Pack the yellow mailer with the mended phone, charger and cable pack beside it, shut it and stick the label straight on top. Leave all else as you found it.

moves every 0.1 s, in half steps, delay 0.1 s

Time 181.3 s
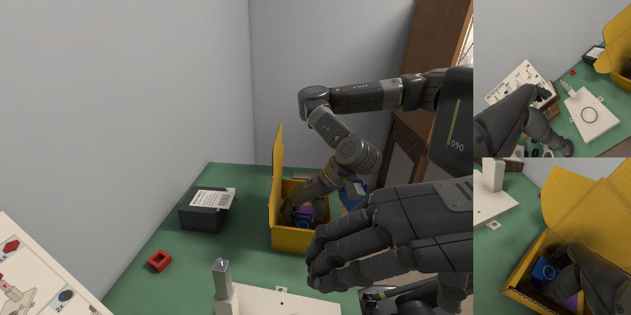C526 R534608366500600500403500525040t516519624i521573625m504573625r487573622l472570609e558549439 L530553288483598506593518468096t515512623i521394624m504394625r487393622l472396602e610538223

Rt500499500i500501500m500501500r500501500l500501500
Rt500499500i500501500r500501500l500502500
Rt500499500i500502500m500502500r500502500l500503500
Rt500498500i500502500m500503500r500503500l500503500
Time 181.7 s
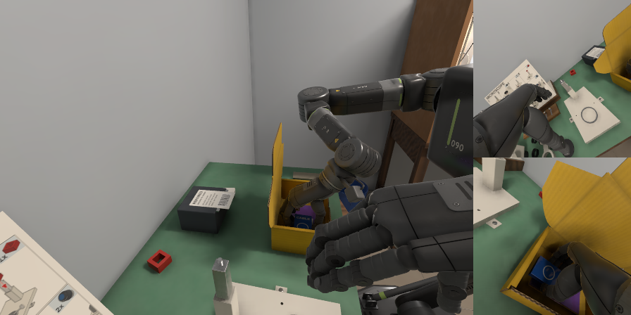C526 R534609366500600500403500525044t516516625i521575625m504575625r487574622l472571609e559549439 L530552288483598506593518468096t515512623i521394624m504394625r487393622l472396602e610538223

Rt500495500i500506500m500506500r500507500l500507500
Ri500505500r500507500l500511500
Rt500497500r500505500
hold
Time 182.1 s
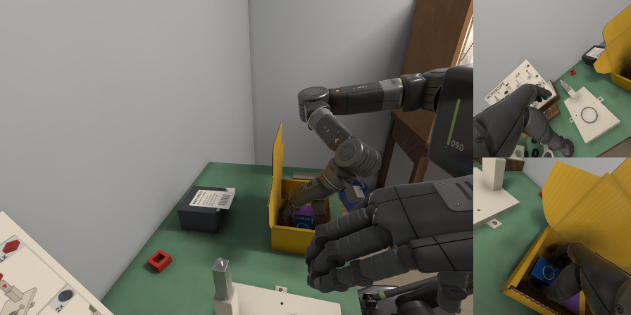C526 R534609366500600500403500525053t515512625i521580625m504580625r487581622l472582609e559549439 L530553288483598506593518468096t515512623i521394624m504394625r487393622l472396602e610538223

Rt500501500
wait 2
R501482502
R501462502
R501434502
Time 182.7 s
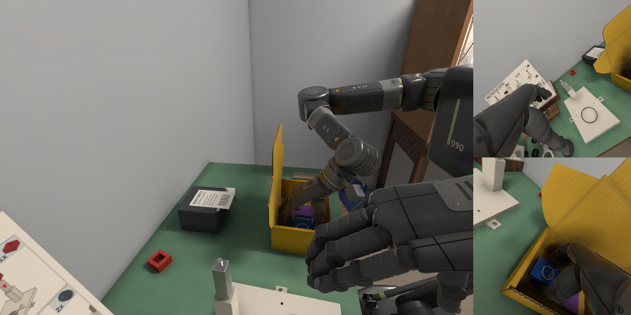C526 R534606366500600500403500525053t515513625i521581625m504581625r487582622l472583609e558548439 L530553288483598506593518468096t515512623i521394624m504394625r487393622l472396602e610538223

R503414505500498500500t500497500i500503500m500503500r500502500l500503500e499450505
R511400519500492500500t500492500i500508500m500508500r500508500l500507500e506440525
R522398536500486500500t500487500i500514500m500514500r500513500l500511498e516440546
R532404558500476500500t500488500i500512500m500512500r500512500l500509497e532448576
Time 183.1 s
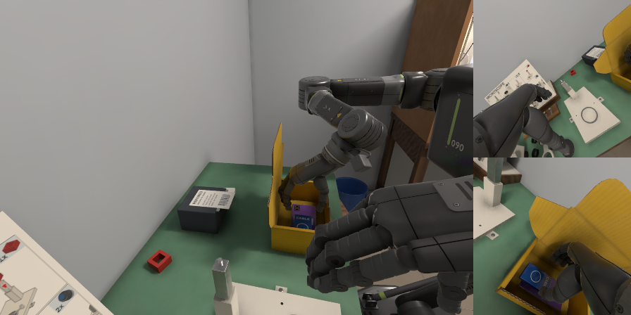C526 R536589369499600500402499521067t515506625i521588626m504588626r487589622l472591609e560538444 L530553288483598506593518468096t515512623i521394624m504394625r487393622l472396602e610538223

R539414572500470500500l500506498e548454595
R541424587502466499500e565462612
R540432593502464499500e582470617
R536440599500464500500
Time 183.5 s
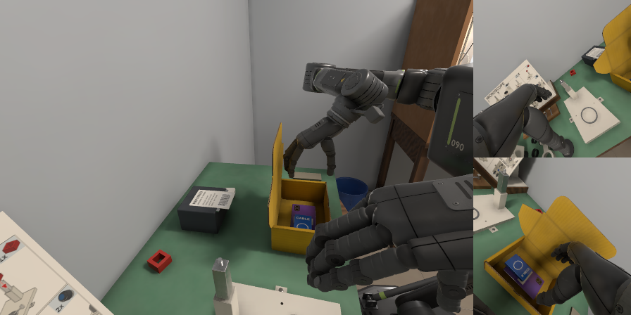C526 R543573385499600500400499499082t515498625i521595625m504595625r487596622l472596607e572530464 L530552288483598506593518468096t515512623i521394624m504394625r487393622l472396602e610537223

R532450604500464500500
R528462612501464497500
R522470618502464499500
R513480618500464500500
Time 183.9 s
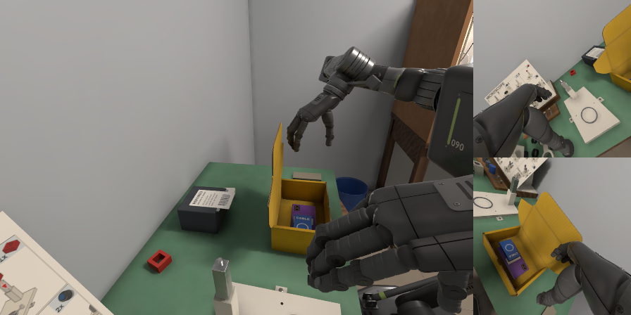C526 R548565405500600500403500475082t515498625i521595625m504595625r487596622l472596606e596531486 L530552288483598506593518468096t515512623i521394624m504394625r487393622l472396602e611537223

R504490619500462500500
R489502618500460500500
R473516614502456499500
R449534594502452499500
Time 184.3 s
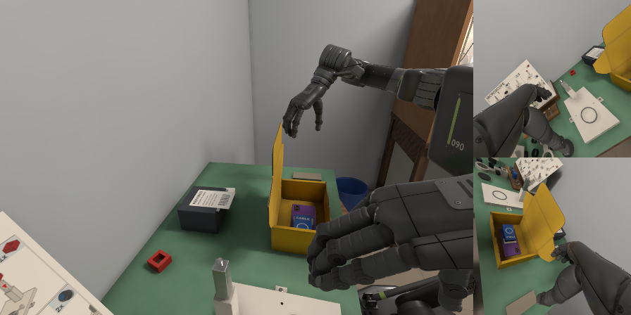C526 R547565427500600500413500451082t515498625i521595625m504595625r487596622l472596606e620536495 L531552288483598506593518468096t515512623i521394624m504394625r487393622l472396602e611537223

R426546570502448499500
R408556534501448502500e441512487
R400560509501450502500
R397558487501454502500
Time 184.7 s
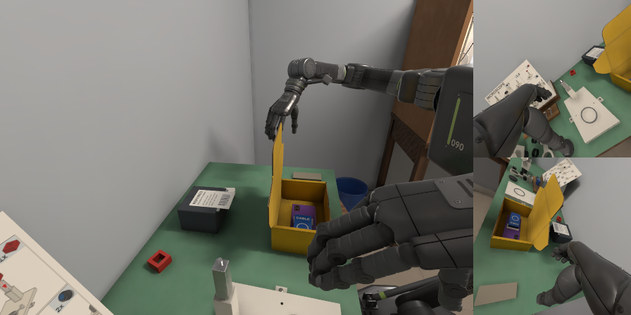C526 R531575436500600499434500425082t515498625i521595625m504595625r487596622l472596606e612539493 L531552288483598506593518468096t515512623i521394624m504394625r487393622l472396602e610538223

R398558475501458502500
R399556465501460502500
R401554459501460502500
R402550457501462502500
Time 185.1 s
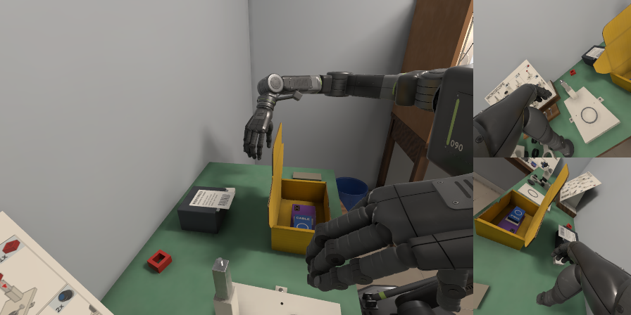C526 R512586431501600499457500410082t515498625i521595625m504595625r487596622l472596606e590544482 L530552288483598506593518468096t515512623i521394624m504394625r487393622l472396602e610538223

R403550455501464502500e390520403
R410544459501466502500e401512394
R418542461501468502500
R434534467501474502500
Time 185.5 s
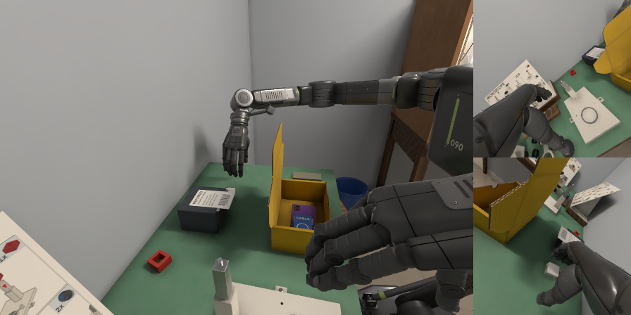C526 R494596422501600499480499402082t515498625i521595625m504595625r487596622l472596606e570548462 L530552288483598506593518468096t515512623i521394624m504394625r487393622l472396602e611537223

R449526477501482502500
R470514490501490502500
hold
R499498503501498502500
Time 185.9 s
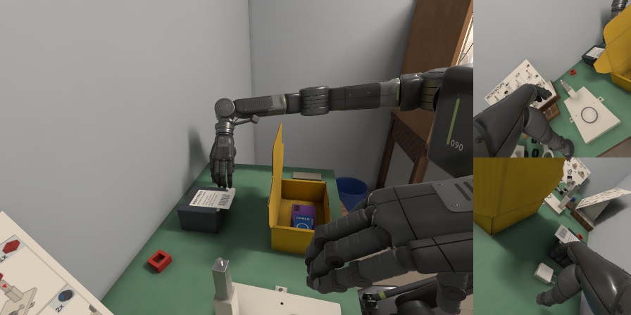C526 R486600419500600499489499401082t515498625i521595625m504595625r487596622l472596606e562548447 L530553288483598506593518468096t515512623i521394624m504394625r487393622l472396602e611537223

hold
hold
R502516499t500502500i500497500m500497500r500497500l500499500
R501532497t500503500i500498500m500499500l501498501
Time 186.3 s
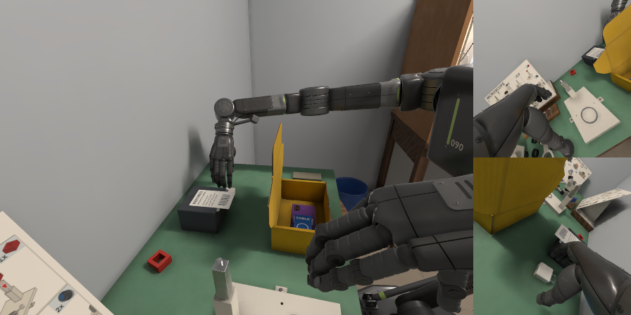C526 R486600419500600500489500401081t515498625i521595625m504595625r487595622l472596607e562548447 L530552288483598506593518468096t515512623i521394624m504394625r487393622l472396602e611537223

R502546496t500509501i500496501m500498500
R502544499t499500500i500499500
R503540501t500506500i500496500m500497500
R504534502t500497499i500501499m500499500
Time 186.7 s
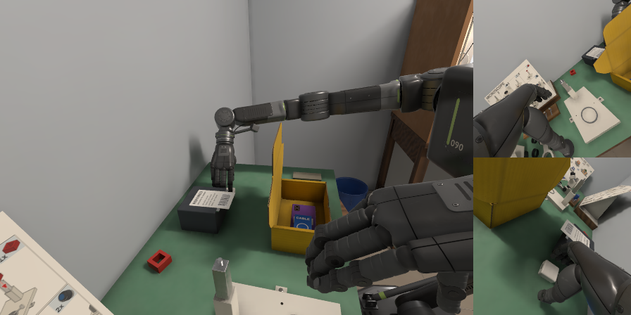C526 R486609418500600500489500401074t515503625i521591626m504593625r487593622l473594607e561553444 L530553288483598506593518468096t515512623i521394624m504394625r487393622l472396602e611537223

R503520501t500503500i499500500m500499500
R501508502t500496500i500502500m500501500
hold
hold
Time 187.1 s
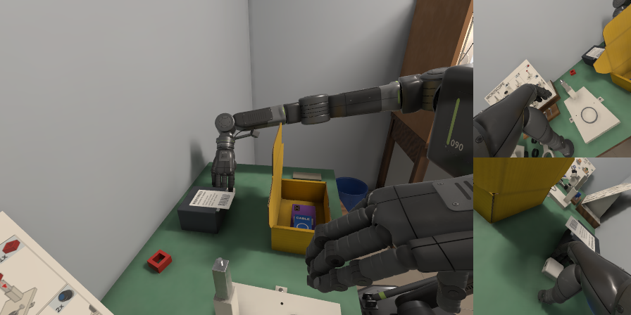C526 R486612418500600500489500401075t515502625i521592626m504592625r487593622l473594607e561554443 L530553288483598506593518468096t515512623i521394624m504394625r487393622l472396602e611537223

hold
Rt500503500i500496500m500495500r500495500l500496502
hold
Ri500496500m500495500
Rt500503500i500496500m500495500r500495500l500495501
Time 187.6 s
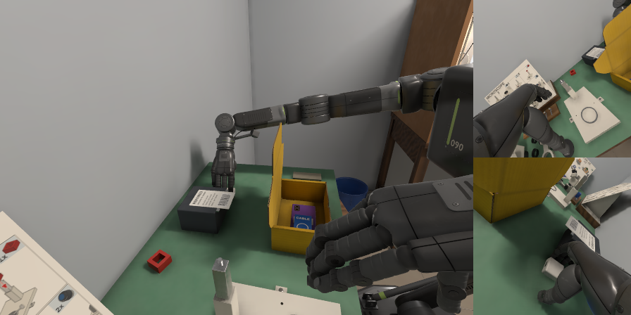C526 R486612418500600500489500401069t515504625i521588626m504588625r487588622l473591609e561554443 L530553288483598506593518468096t515512623i521394624m504394625r487393622l472396602e611537223

Ri500496500m500495500r500495500l500494501
Rt500503500i500496500m500495500r500495500
Rt500503500i500496500m500495500r500495500l500496500
Ri500496500m500495500r500495500l500497500
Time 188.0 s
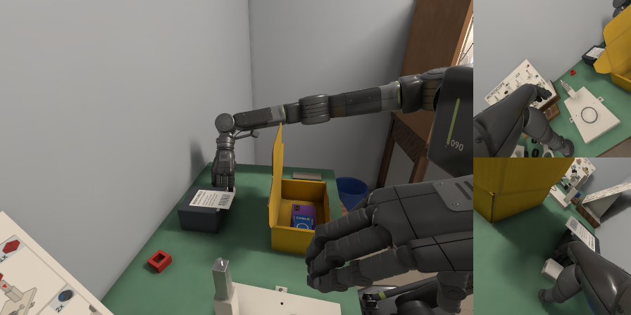C526 R486612418500600500489500401061t515507625i521584626m504582626r487583622l473584610e561554443 L530553288483598506593518468096t515512623i521394624m504394625r487393622l472396602e611537223

Rt500503500i500495500m500495500r500495500l500497500
Rt500503500i500495500m500495500r500495500l500497500
Rt500503500i500495500m500495500r500495500l500497500
Rt500504500i500495500m500495500r500495500l500497500
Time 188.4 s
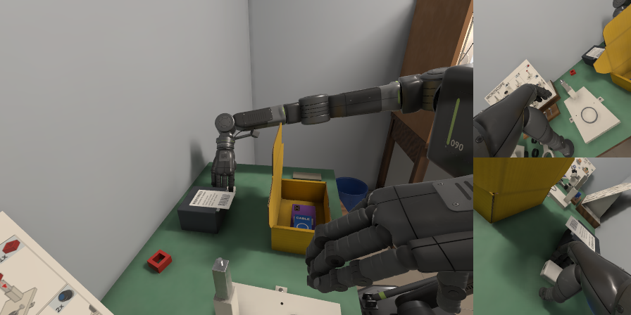C526 R486612418500600500489500401052t515510625i521578626m504577626r487576622l473580610e561554443 L530553288483598506593518468096t515512623i521394624m504394625r487393622l472396602e611537223

Rt500504500i500495500m500494500r500495500l500497500
Rt500504500i500494500m500494500r500494500l500497500
Rt500505500i500494500m500494500r500495500l500497500
Rt500505500i500494500m500494500r500494500l500497500
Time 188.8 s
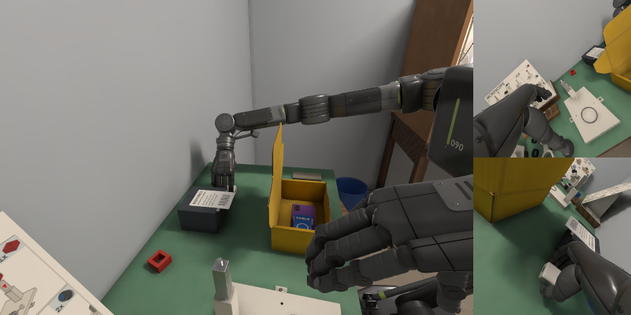C526 R486612418500600500489500401041t515514625i521571626m504570626r487570622l473577610e561554443 L530553288483598506593518468096t515512623i521394624m504394625r487393622l472396602e611537223

Rt500506500i500494500m500494500r500494500l500497500
Rt500506500i500494500m500494500r500494500l500497500
Rt500503499i500498499m500499499r500495500l500495500
Rt500510498i500496498m500498498l500490500
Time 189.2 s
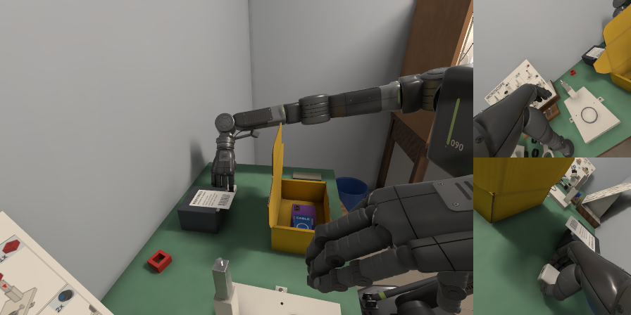C526 R486612418500600500489500401035t515516625i521567626m504565626r487564622l473573610e561554443 L530553288483598506593518468096t515512623i521394624m504394625r487393622l472396602e611537223

Rt500517497i500494498m500497498r500498499l500490500
Rt501521496i500492498m500495498r500497499
Ri500491498
Rt500519496i500490497
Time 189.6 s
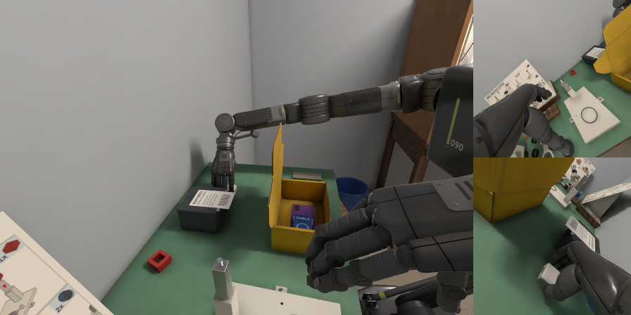C526 R486612418500600500489500401033t516519624i521567625m504566625r487564622l472563610e561554443 L530553288483598506593518468096t515512623i521394624m504394625r487393622l472396602e611537223

hold
hold
R503484501t499519496
R504468502500502500500
R511446507500506500500
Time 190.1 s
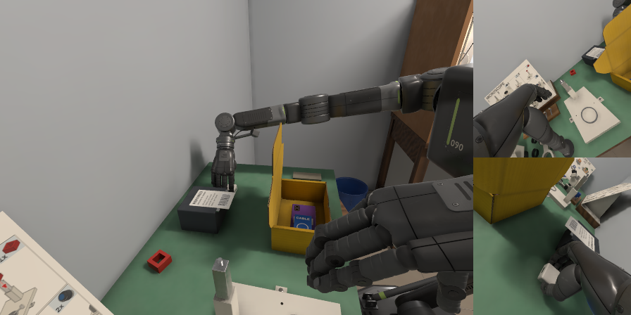C526 R486610418500600500489500401033t516518624i521567625m504566625r487564622l472563610e561553444 L530553288483598506593518468096t515512623i521394624m504394625r487393622l472396602e611537223

R524432513500510500500e531472575
R544426523500518500500
R562432530500526500500
R578436537498532501500
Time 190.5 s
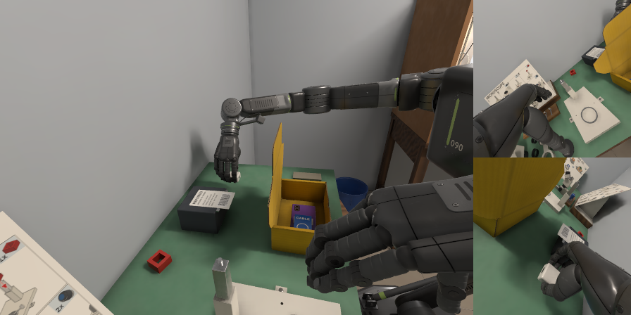C526 R493597422500600501478501403033t516518624i521567625m504566625r487564622l472563610e570548462 L530553288483598506593518468096t515512623i521394624m504394625r487393622l472396602e611537223

R591440539498536501500
R598442539498540501500i499490498r501496498
R601442540497542499500
R602442537497542499500e610466574
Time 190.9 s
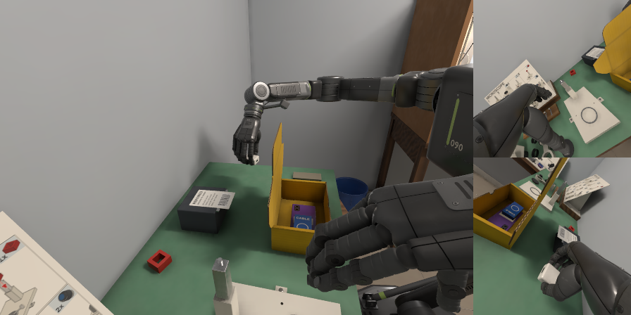C526 R511586429499600500453500412033t516519624i520567625m504566625r487564622l472563610e591544482 L530552288483598506593518468096t515512623i521394624m504394625r487393622l472396602e611537223

R602442534499542498500
R605442523499546498500t499519496r500498499
R604442510499548498500
R596446482499554498500
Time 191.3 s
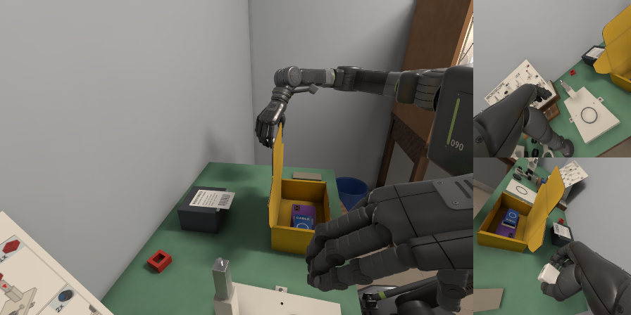C526 R531575434499600500429499430033t516519624i520567625m504566625r487564621l472563610e612538493 L530552288483598506593518468096t515512623i521394624m504394625r487393622l472396602e611537223

R586452453499558498500
R568466419499562498500
R547484399499560498500
R523506386499558498500e388480462
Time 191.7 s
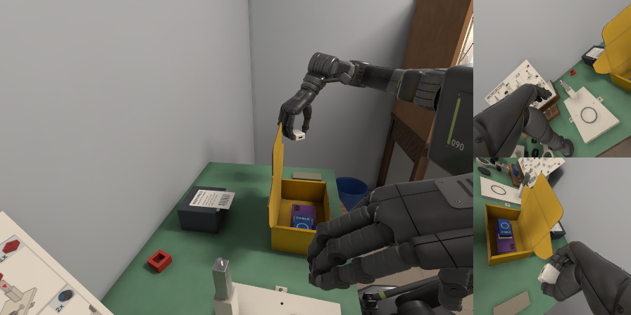C526 R545569422499600500407500462033t515519624i520567625m504566625r487564621l472563610e613535493 L531552288483598506593518468096t515512623i521394624m504394625r487393622l472396602e611537223

R504524386499556498500e359482440
R491540391499552498500e350488417
R482552396497550499500e354502401
R479560403497548499500e368512388
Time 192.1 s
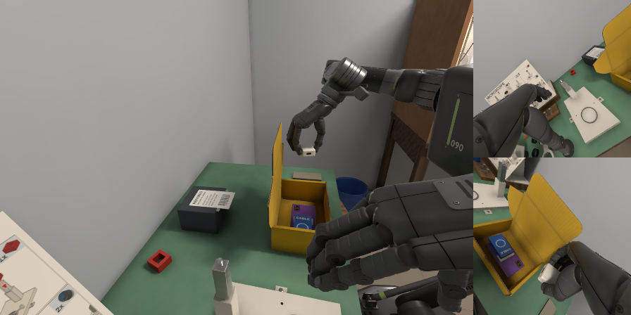C526 R544576400500600500400500497033t515519624i520567625m504566625r487564621l472563610e586533479 L530552288483598506593518468096t515512623i521394624m504394625r487393622l472396602e611537223

R478564408498546501500
R478552425500538500500
R484542447500528500500
R492522472500518500500
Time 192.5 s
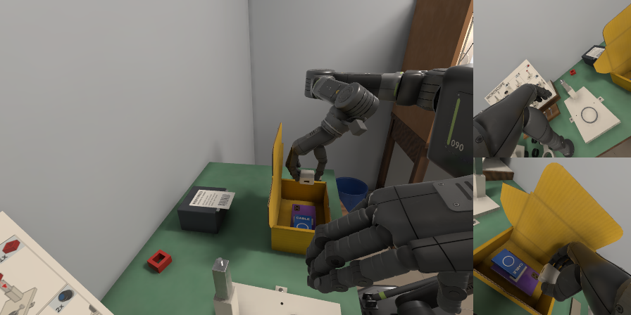C526 R539586385500600500403500523033t515519624i520567625m504566625r487564621l472563610e567538459 L530553288483598506593518468096t515512623i521394624m504394625r487393622l472396602e610537223

hold
R502500499
hold
hold
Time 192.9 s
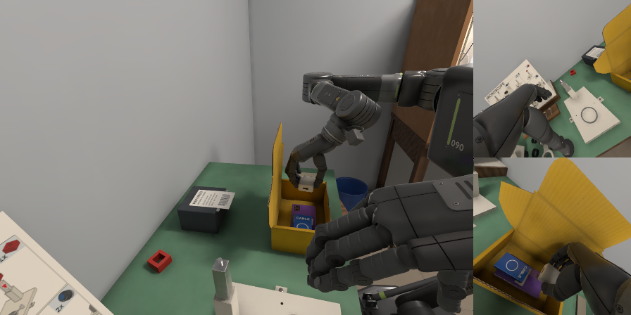C526 R539588384500600500403500526033t515519624i520567625m504566625r487564621l472563610e566539456 L530552288483598506593518468096t515512623i521394624m504394625r487393622l472396602e610537223

hold
R501500502
R500510504t498519496m501495499
R499524505
R499544505500502500500
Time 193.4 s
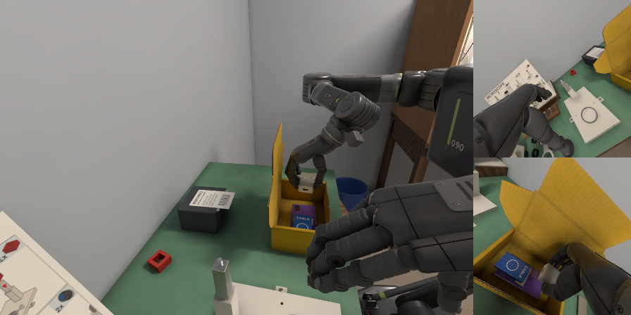C526 R539590384500600500403500526033t514519624i520567625m504566626r487565621l472563610e566540457 L530552288483598506593518468096t515512623i521394624m504394625r487393622l472396602e610537223

R499556503
R501566502e501534497
R501564502e501530497
R501552502e502526499
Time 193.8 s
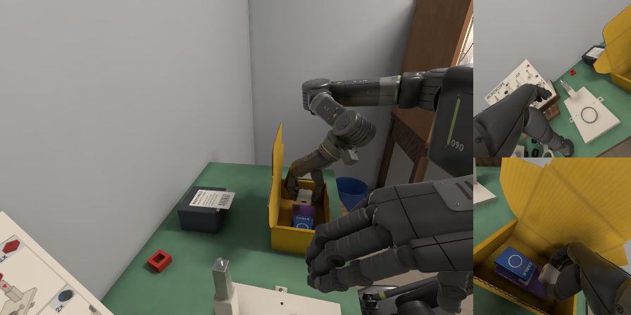C526 R538602384500600500404500527033t514519624i520567625m504566626r487565621l472563610e566546456 L530552288483598506593518468096t515512623i521394624m504394625r487393622l472396602e610537223

R503538501t500518496r501497499e502522499
R501524502e502514499
R501520502t500514498i500493498m500496499r501498499
R501510502t500505500i500498500m500499500r500499500
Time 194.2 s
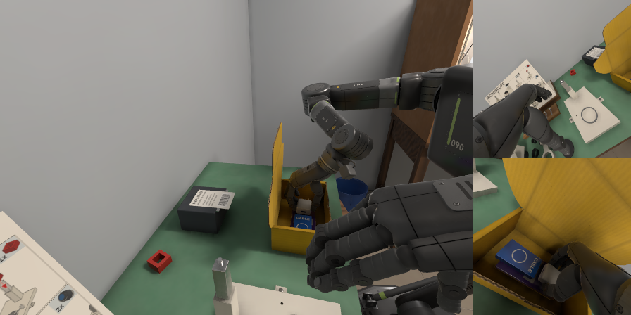C526 R538608384500600500404500527033t514518624i520567625m504566626r488565621l472563610e566550456 L530552288483598506593518468096t515512623i521394624m504394625r487393622l472396602e610537223

Rt500499500i500501500m500501500r499500500l500501500
Rt500499500i500502500r499501500l500502500
Rt500499500i500502500m500502500r500502500l500503500
Rt500498500i500503500m500503500r500503500l500503500
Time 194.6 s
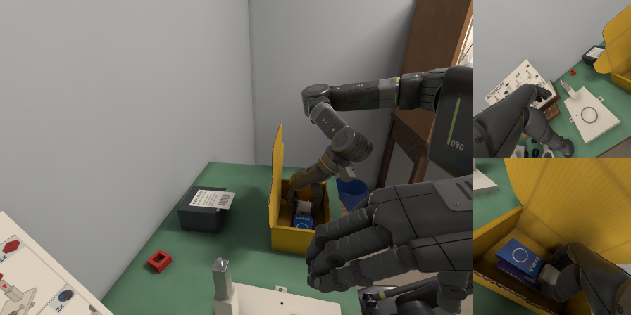C526 R539609384500600500404500527037t514516625i521569626m504568626r487566622l472564610e566550456 L530552288483598506593518468096t515512623i521394624m504394625r487393622l472396602e610537223

Rt500495500i500507500m500507500r500507500l500507500
Rt500496500i500508500m500509500r500511500l501511500
Rt501499500l500513500
Rt501503500
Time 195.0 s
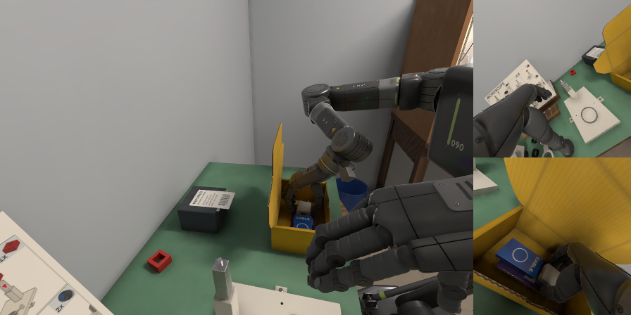C526 R539609384500600500404500527049t514512625i521577626m504576626r487577622l473575610e566550456 L530552288483598506593518468096t515512623i521394624m504394625r487393622l472396602e610537223

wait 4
R501500502
hold
hold
R501488502
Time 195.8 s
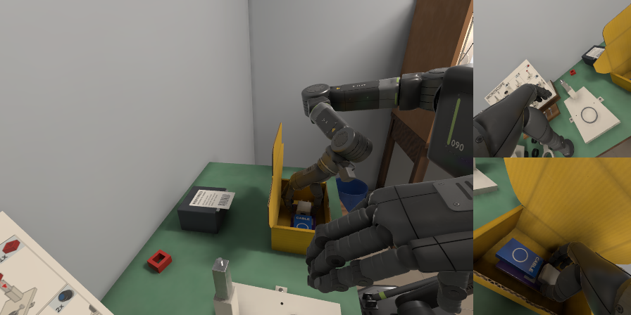C526 R539609384500600500404500527047t515515625i521577626m504578626r487578622l472580610e566550456 L530552288483598506593518468096t515512623i521394624m504394625r487393622l472396602e610537223

R501474502
R501448502
R501428502t500499500i500502500m500502500r500501500l500502500
R508416505t500493500i500507500m500507500r500507500l500508500e498450508
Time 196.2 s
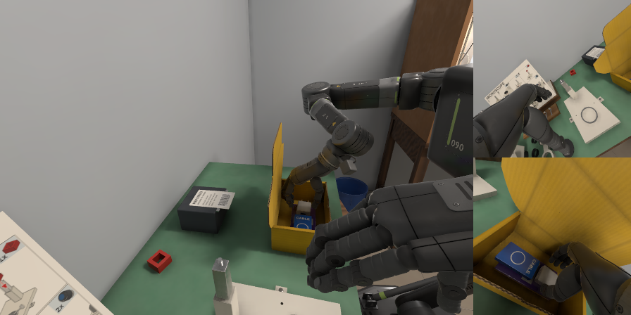C526 R538601384500600500404500527047t515515625i521578626m504578626r487578622l472580610e566546456 L530552288483598506593518468096t515512623i521394624m504394625r487393622l472396602e610537223

R515418510t500488500i500512500m500512500r500512500l500511499e502450511
R519438512t500484500i500516500m500516500r500517500l500513497e504462511
R516460511t500482499i500518499m500518499r500518500l500513495
R509482507t500483498i500514499m500517499r500517500l501510496
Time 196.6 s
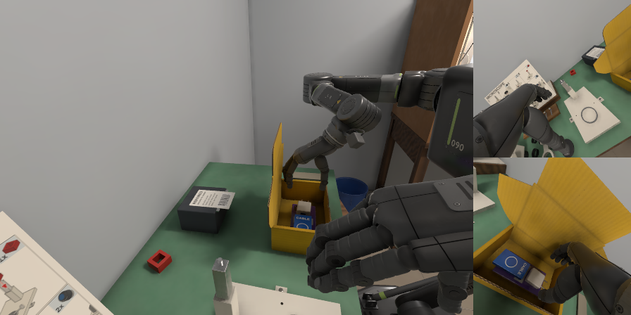C526 R541589386500600500404500527080t515499625i521595626m504595626r487596622l472595607e567539458 L530552288483598506593518468096t515512623i521394624m504394625r487393622l472396602e611537223

R504492502l500509496
Ri500505499l500506497
Rm500502500
hold
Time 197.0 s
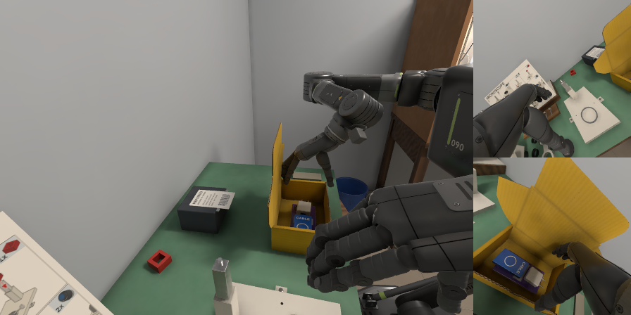C526 R542588386500600500404500527096t515488623i521605624m504606625r487607622l472604603e567539458 L530552288483598506593518468096t515512623i521394624m504394625r487393622l472396602e611537223

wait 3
R501498502 B498501499
B490504496
B476510490
B462516484
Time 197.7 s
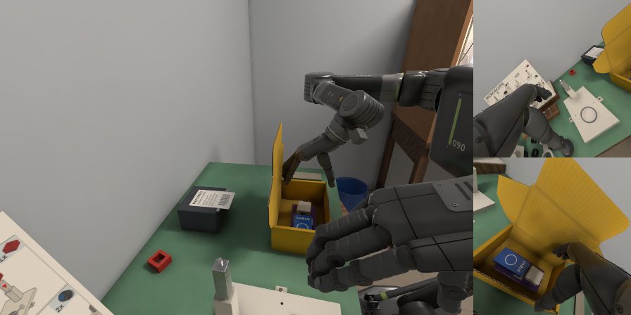C526 R545588386501600500404501528096t515488623i521605624m504606625r487607622l472604603e572538457 L532553288484599506593517466096t515512623i521394624m504394625r487393622l472396602e613537221

B452521479
B447523478
B448522478
B453520480
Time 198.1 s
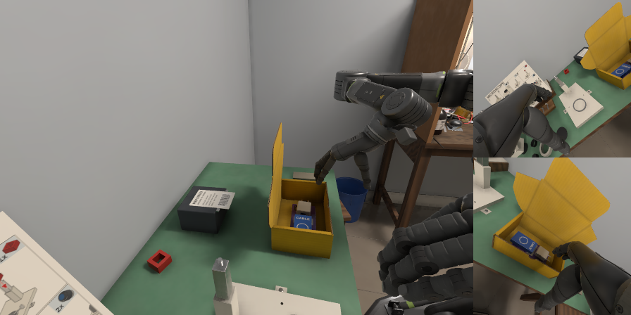C526 R569587379500600500406500534096t515488623i521605624m504606625r487607622l472604603e598538450 L550552282483598507590518461096t515512623i521394624m504394625r487393622l472396602e625537212

B464516484
B478510490
hold
hold
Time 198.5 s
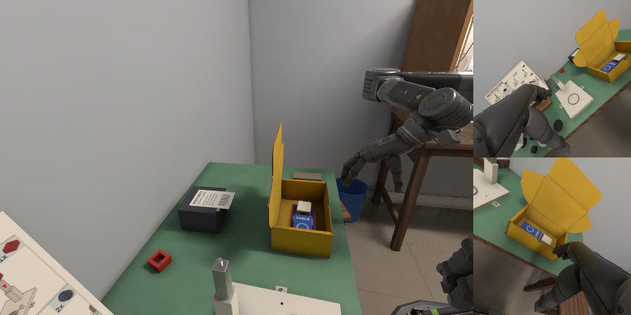C526 R580587376500600501407499537096t515488623i521605624m504606625r487607622l472604603e612539446 L558552280484598508589518458096t515512623i521394624m504394625r487393622l472396602e629538208

hold
hold
hold
hold
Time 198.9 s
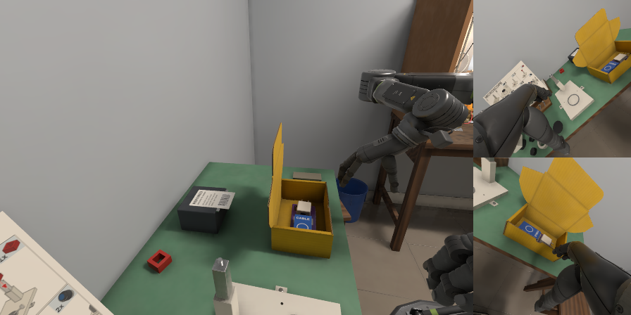C526 R578588377500600500407500537096t515488623i521605624m504606625r487607622l472604603e611539446 L557552281484598507589518458096t515512623i521394624m504394625r487393622l472396602e630537208

hold
hold
hold
hold
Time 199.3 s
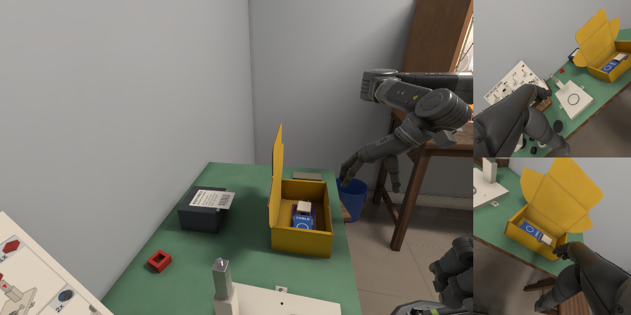C526 R578588377500600500407500537096t515488623i521605624m504606625r487607622l472604603e611539446 L557553280484598507589518458096t515512623i521394624m504394625r487393622l472396602e630537208

hold
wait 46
R496498512500496504500 L493506511502502503500
R490498527503492510500 L482514525503504505500
R476500554505486516500 L464530545503508510500
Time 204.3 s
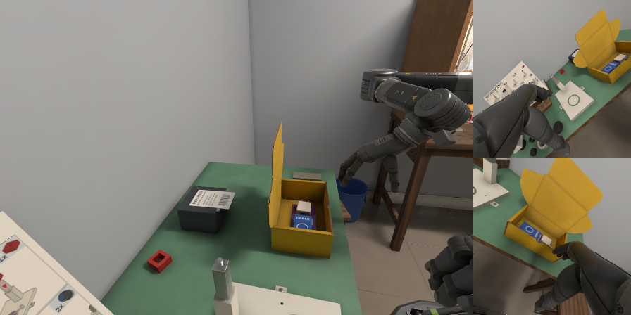C526 R577588378497600501406497535096t515488623i521605624m504606625r487607622l472604603e613539448 L555554282483598509588520457096t515512623i521394624m504394625r487393622l472396602e629538208

R464500575505480520500 L448542561505512513500
R454500595506474522500 L438552572507516515500
R453498601505472520500e606500583 L436554576507516512500
R451498604502470520500e615500575 L433554575506516510500
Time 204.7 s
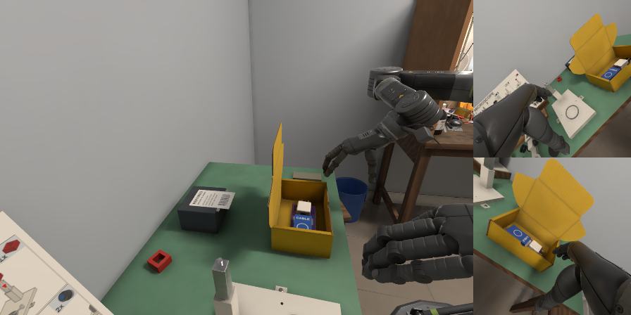C526 R569588395484599504403484519096t515488623i521605624m504606625r487607622l472604603e629539463 L544563295476596515582528450096t515512623i521394624m504394625r487393622l472396602e618544213

R450498603502470520500e609500561 L433554575506514510500
R448500604501470518500 L433556575506514510500
R445500603501470518500 L433556575506516510500
R441498601498470520500 L432556573506516510500
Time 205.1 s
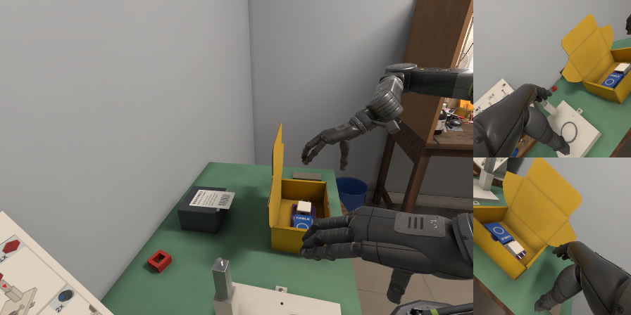C526 R558588414473596501404473499096t515488623i521605624m504606625r487607622l472604603e648540473 L531574310473594521575534443096t515512623i521394624m504394625r487393622l472396602e605553222

R438498591496470521500 L432554573508516509500
R434498572496470524500 L434554572509514511500e453540558
R434500549496472524500 L438548568510514513500
R448500526496480521500 L453538549509510511500
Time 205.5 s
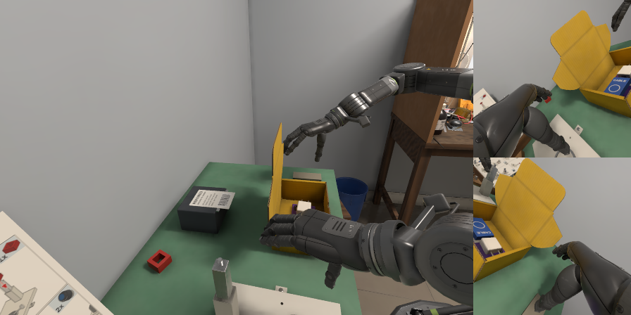C526 R545588429460591492411459481096t515488623i521605624m504606625r487607622l472604603e654540474 L518584324469591529566542438096t515512623i521394624m504394625r487393622l472396602e595561233

R467498511495488515500 L468526533508506509500
R486496499498494508500 L485512514
R496494498 L496502505
L499498498501500502500
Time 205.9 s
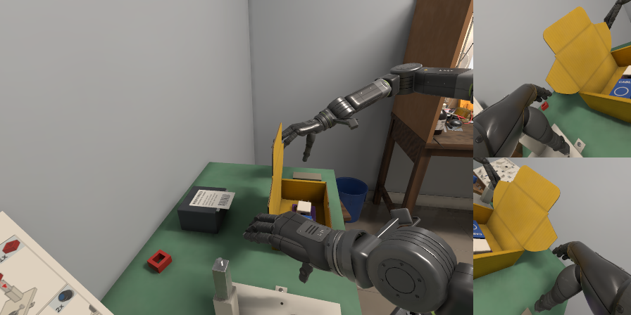C526 R540588430455588488415453477096t515488623i521605624m504606625r487607622l472604603e652541474 L513588329467589533563546438096t515512623i521394624m504394625r487393622l472396602e593564237

hold
R500498500
hold
hold
